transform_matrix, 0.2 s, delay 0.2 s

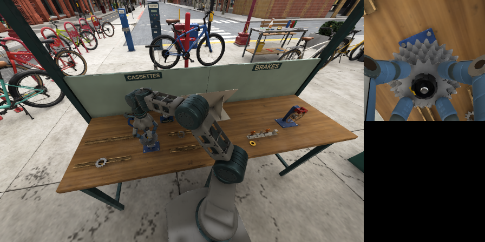R 517 253 138, 0 0 -100, 34 -94 0, 53, tips 0 -36 157, 36 0 157, 0 35 157, -35 0 157. Base. Head -12 45. Camera 19 146 719, 69 -15 -71, -21 -98 0
matrix: 0.939 0.345 -0.001 0.517 0.345 -0.939 -0.002 0.253 -0.002 0.002 -1.000 0.138; gripper: 0.053; thumb: 0.000 -0.036 0.157; index: 0.036 0.000 0.157; middle: 0.000 0.035 0.157; ring: -0.035 0.000 0.157
base: 0.000 0.000 0.000
head: -0.211 0.787

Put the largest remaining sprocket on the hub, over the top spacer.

matrix: 0.939 0.345 -0.002 0.517 0.345 -0.939 -0.003 0.254 -0.002 0.002 -1.000 0.137; gripper: 0.061; thumb: 0.000 -0.040 0.157; index: 0.041 0.000 0.157; middle: 0.000 0.040 0.157; ring: -0.041 0.000 0.157
